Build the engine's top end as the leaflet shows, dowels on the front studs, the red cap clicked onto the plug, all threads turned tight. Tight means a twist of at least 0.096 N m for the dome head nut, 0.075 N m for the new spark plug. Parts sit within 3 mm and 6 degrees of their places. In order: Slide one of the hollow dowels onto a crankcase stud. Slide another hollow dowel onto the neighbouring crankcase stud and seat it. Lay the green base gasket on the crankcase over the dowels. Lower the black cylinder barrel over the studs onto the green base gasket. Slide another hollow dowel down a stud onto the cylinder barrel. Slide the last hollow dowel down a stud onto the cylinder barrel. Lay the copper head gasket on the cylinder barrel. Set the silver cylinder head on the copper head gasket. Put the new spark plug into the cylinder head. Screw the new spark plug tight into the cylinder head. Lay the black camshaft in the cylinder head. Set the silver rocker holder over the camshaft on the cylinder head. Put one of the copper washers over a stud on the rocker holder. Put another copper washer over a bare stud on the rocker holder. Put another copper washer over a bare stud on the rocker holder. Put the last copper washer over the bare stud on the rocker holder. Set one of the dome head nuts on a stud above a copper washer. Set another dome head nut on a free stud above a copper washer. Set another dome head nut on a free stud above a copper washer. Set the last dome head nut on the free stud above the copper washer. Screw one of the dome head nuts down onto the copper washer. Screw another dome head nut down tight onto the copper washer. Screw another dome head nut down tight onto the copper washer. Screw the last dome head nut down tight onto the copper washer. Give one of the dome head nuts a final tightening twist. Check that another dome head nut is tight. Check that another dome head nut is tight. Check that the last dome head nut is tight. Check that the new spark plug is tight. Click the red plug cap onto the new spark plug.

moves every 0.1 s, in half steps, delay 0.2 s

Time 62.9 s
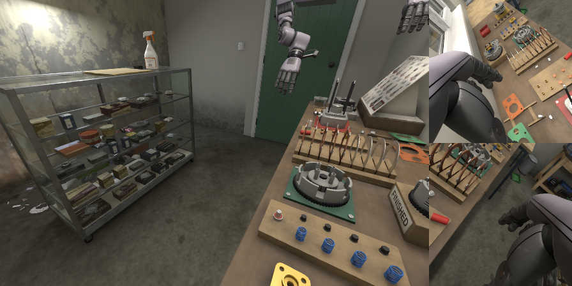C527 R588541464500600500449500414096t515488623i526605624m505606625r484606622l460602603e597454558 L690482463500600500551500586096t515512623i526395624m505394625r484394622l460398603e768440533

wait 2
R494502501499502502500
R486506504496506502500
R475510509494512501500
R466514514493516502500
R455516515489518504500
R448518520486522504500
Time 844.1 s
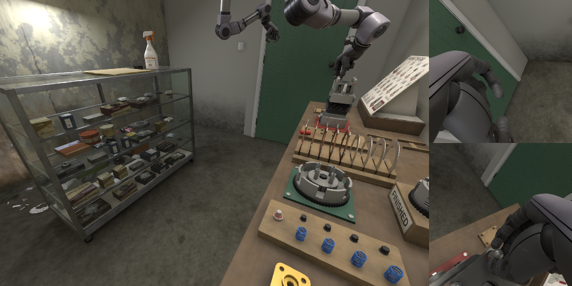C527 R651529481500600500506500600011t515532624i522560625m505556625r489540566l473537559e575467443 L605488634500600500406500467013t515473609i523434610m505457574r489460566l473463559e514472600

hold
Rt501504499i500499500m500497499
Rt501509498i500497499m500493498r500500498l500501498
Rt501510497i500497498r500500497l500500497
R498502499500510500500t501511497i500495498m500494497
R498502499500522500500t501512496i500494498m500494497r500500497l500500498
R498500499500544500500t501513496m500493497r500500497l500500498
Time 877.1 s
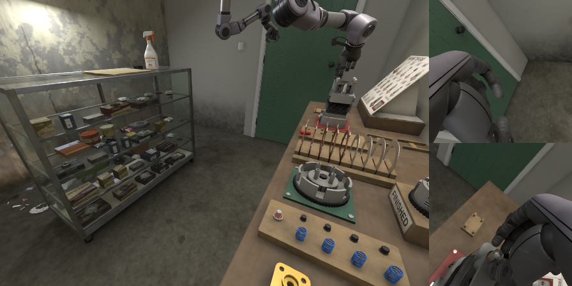C527 R651529482500600500545500590024t514527624i522566625m505565625r489541561l473538555e565468442 L605488634500600500406500467013t515473609i523434610m505457574r489460566l473463559e514472600

R500500500500496500500t501501500r500500502
R499500497499480502500
R501500498499468502500
R502498501500476500500
hold
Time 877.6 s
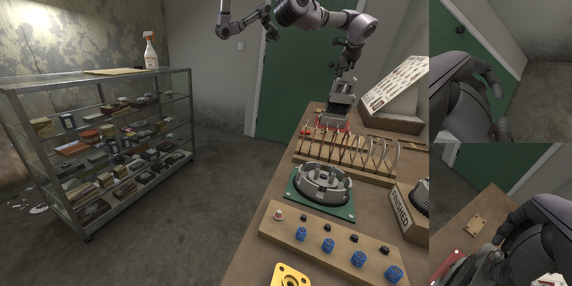C527 R651529481500600500538500592024t515527624i522566625m505566626r489540566l473538559e566468441 L605488634500600500406500467013t515473609i523434610m505457574r489460566l473463559e514472600

hold
hold
Rm500498500
Rt500504501i500497501m500494500
hold
Rt500505500i500496500m500494500
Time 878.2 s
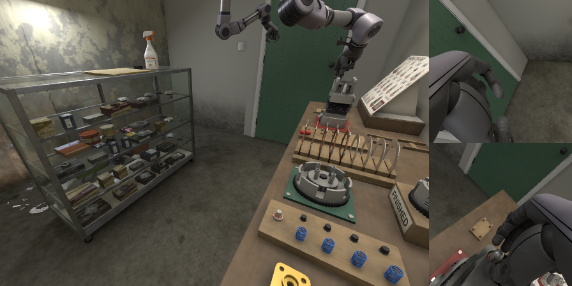C527 R651529481500600500529500596023t515527624i522566625m505565626r489540566l473538559e569467441 L605488634500600500406500467013t515473609i523434610m505457574r489460566l473463559e514472600

Rt500506500i499494500m500494500
Rt500506500i499494500m500494500
Rt500505500i499494500m500496500
Rt500503499i500497499m500498499
Rt501517494i499492497m500492496r500500499l500500499
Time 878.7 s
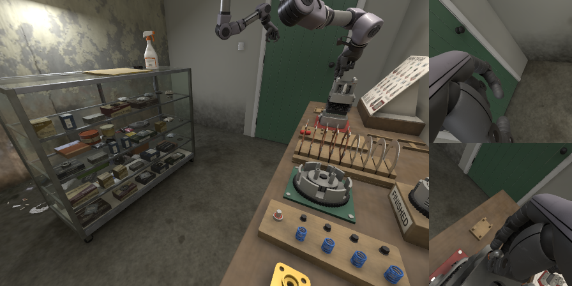C527 R651529481500600500529500596009t515534625i521559626m505557626r489540566l473538559e569467441 L605488634500600500406500467013t515473609i523434610m505457574r489460566l473463559e514472600

Rt503531485i499485493m500485491r500500497l500500498
Rt504533485i499484493m500484491l500500497
Rt504529487i499485494m500486492r500500497
Rr500500497l500500498
Rl500500498
Rr500500497l500500498
hold
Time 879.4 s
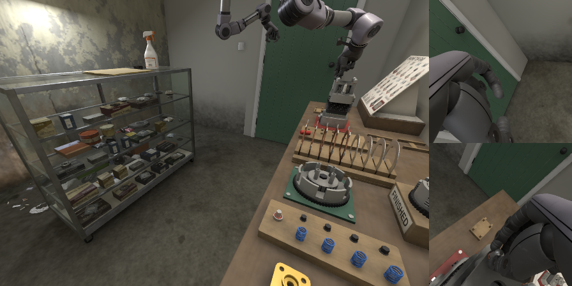C527 R651529481500600500529500596005t514536624i521557625m505555626r489540562l473538556e569467441 L605488634500600500406500467013t515473609i523434610m505457574r489460566l473463559e514472600

R500500500500506500500r500501497l500501498
R500500500500514500500
R500500500500518500500
R502500501500518500500r500501499l500501498
R502500501500518500500t506530486i499485494m500485492
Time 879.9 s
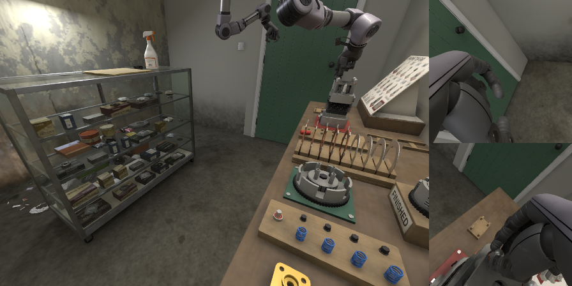C527 R651529481500600500535500594005t514536624i521557625m505556626r488541557l473538553e568467441 L605488634500600500406500467013t515473609i523434610m505457574r489460566l473463559e514472600

R502500501500518500500t507534483i499483493m500483490r500501499l500501499
R502500501500512500500t508537481i498481492m500481489r500501499l500501499
Rt509539479i498481491m500480488
hold
hold
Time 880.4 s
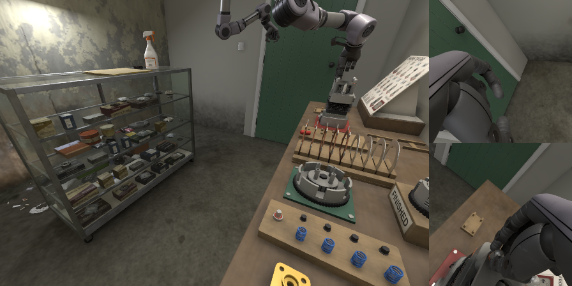C527 R651529481500600501547500588005t513536624i521557625m505555626r488543556l472540550e564468442 L605488634500600500406500467013t515473609i523434610m505457574r489460566l473463559e514472600

Rt507529487i499487494m500486492
Rt502509498i500496499m500496498
Rt500499500i500501500m500501500
R500500500498498499500
Rm500501500
R500500500500498500500t500500499i500500499m500501500
R500500500500496500500t500498500i500503500m500504500
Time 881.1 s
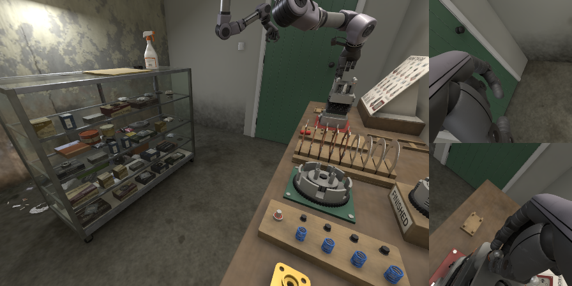C527 R651529481500600500547500588009t513533625i521559625m505557626r488543556l472540550e564468442 L605488634500600500406500467013t515473609i523434610m505457574r489460566l473463559e514472600

R500500500500496500500t501494500i501507500m500509500r500499503l500499503
Rt502493499i501509500m500509499r500499505l501498505
Rt502495500i501505500m500506500r500499506l501497506
Rt501499500m500502500r500499506l500499505
Rr500499505l500500504
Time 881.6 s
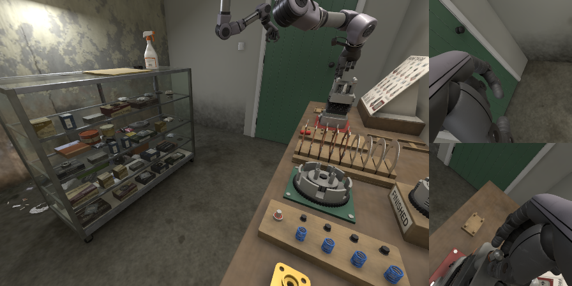C527 R651529481500600500545500589024t514527624i522566625m505566625r488542559l473538554e565468442 L605488634500600500406500467013t515473609i523434610m505457574r489460566l473463559e514472600

R500500500500504500500
R500500500500532500500r500499502
R500502500499562502500
R499502502500576500500
R501500503500580500500
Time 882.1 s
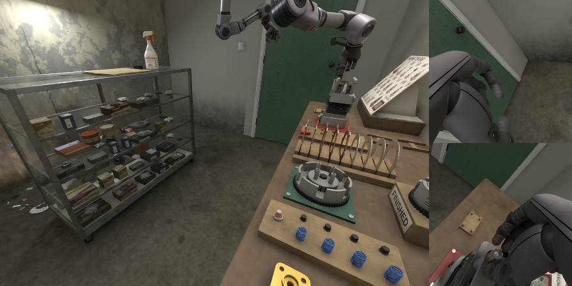C527 R651529481500600500559500581024t515527624i522567625m505567625r489540566l473538559e560469444 L606488634500600500406500467013t515473609i523434610m505457574r489460566l473463559e514472600

R501498503500582500500
R502500501499576497500
R500500500499548497500
R499500502498518499500
hold
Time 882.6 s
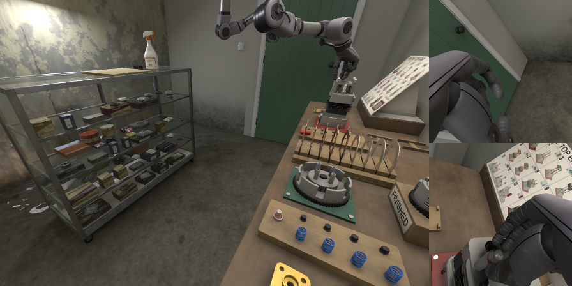C527 R651529481499600501596500528024t515527624i522567625m505567625r489540566l473538559e550473458 L605488634500600500406500467013t515473609i523434610m505457574r489460566l473463559e514472599

hold
Rt500502500i500499500m500498500
Rt500505500i500496500m500495500
Rm500495500
Rt500504500i500496500m500495500
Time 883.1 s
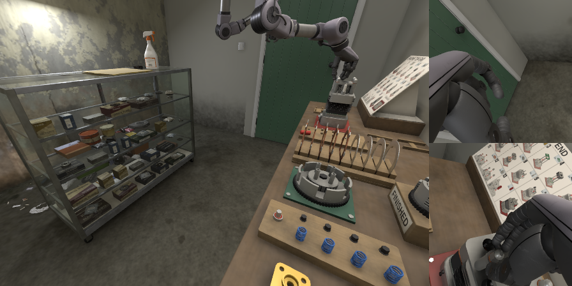C527 R651529482500600500598500521021t515529624i522566625m505565625r489540566l473538559e549473461 L605488634500600500406500467013t515473609i523434610m505457574r489460566l473463559e514472600

Rt500504500i500496500m500495500
Rt500504500i500496500m500495500
Rt500499500i500496500m500494500
Ri500495500m500499500
Ri500495500
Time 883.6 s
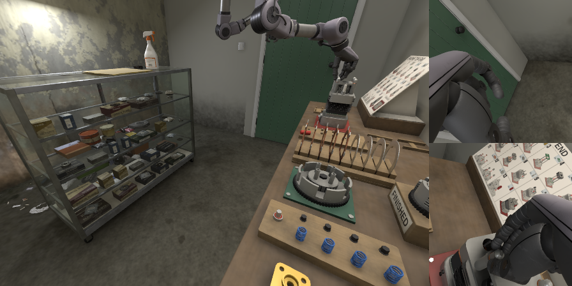C527 R651529482500600500598500521011t515533625i522560625m505558626r489540566l473538559e549473461 L605488634500600500406500467013t515473609i523434610m505457574r489460566l473463559e514472600

Ri500497500
R498500499t502516495i500494497m500491496r500500499l500500499
Rt504530488i499487494m500484492r500500497l500500497
Rt505539480i498481490m500479488
Rt504530486i499484493m500484491r500500497
Rt503526489i499487494m500486492r500500497l500500498
Rl500500498
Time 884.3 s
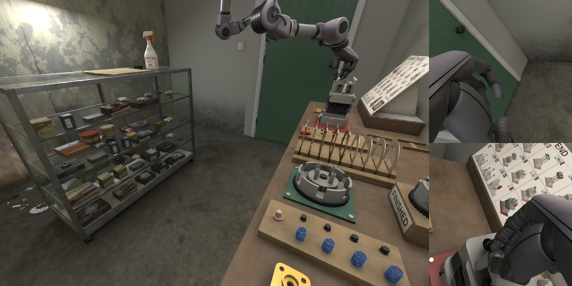C527 R651529482500600500598500521005t514536624i521556625m505556625r489540563l473538556e548473461 L605488634500600500406500467013t515473609i523434610m505457574r489460566l473463559e514472600

Ri499487495r500500497l500500498
Rr500501497l500501498
R500500500500506500500
R500500500500512500500
R500500500500516500500r500501498l500501498
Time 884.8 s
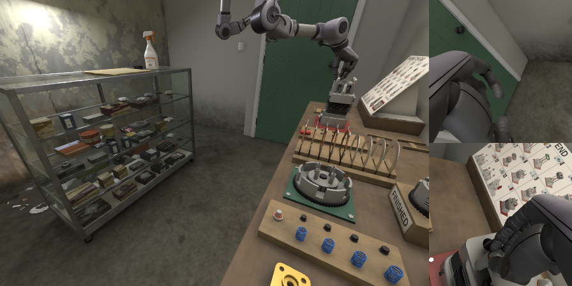C527 R651529482500600500598500521005t514535624i521556625m505556625r489540559l473538554e548473461 L605488634500600500406500467013t515473609i523434610m505457574r489460566l473463559e514472600

R501500498500516500500
R501500498500516500500
R501500498500514500500t505528488i499486494m500484492r500501499l500501499
R501500498500508500500t506531485i499484492m500482490
Rt507535482i499482491m500481489
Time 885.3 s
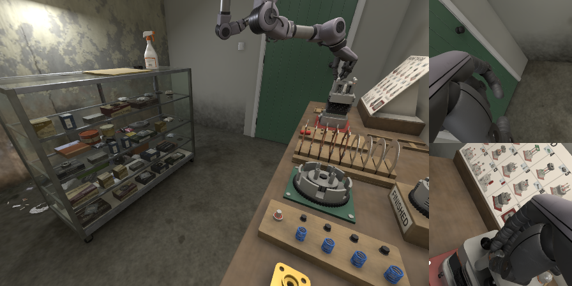C527 R651529482500600500600500506006t513535624i521556625m505556625r488542556l472540551e547474465 L605488634500600500406500467013t515473609i523434610m505457574r489460566l473463559e514472600

Rt508536481m500480488r500501500
hold
R501500498499502502500
R501500498499510502500
R501500498500516500500
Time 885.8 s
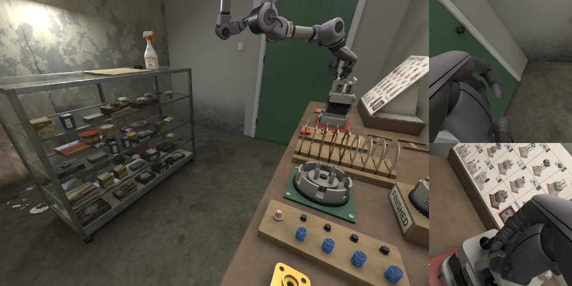C527 R651529482500600500600500504005t513536624i521555624m505556625r488543556l472540551e547474465 L605488634500600500406500467013t515473609i523434610m505457574r489460566l473463559e514472600

R501500498500512500500
hold
hold
R501498498502508501500
R501498498500514500500
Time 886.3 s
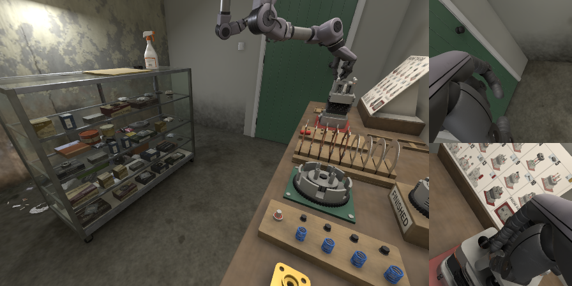C527 R651529482500600500600500496005t513536623i521555624m505556625r488543556l472540551e547474468 L605488634500600500406500467013t515473609i523434610m505457574r489460566l473463559e514472600

R501500498500510500500
hold
Rt509536481i499483493m500479488
hold
R501498498499502502500
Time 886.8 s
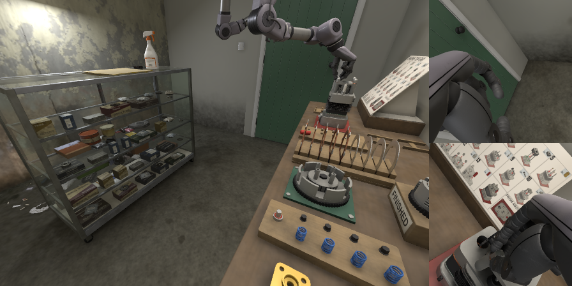C527 R651529482500600500599500489005t513536623i521555624m505556625r488543556l472540551e547474469 L605488634500600500406500467013t515473609i523434610m505457574r489460566l473463559e514472600

R501500498499508502500
R501500498500514500500
hold
R501500498500504500500
hold
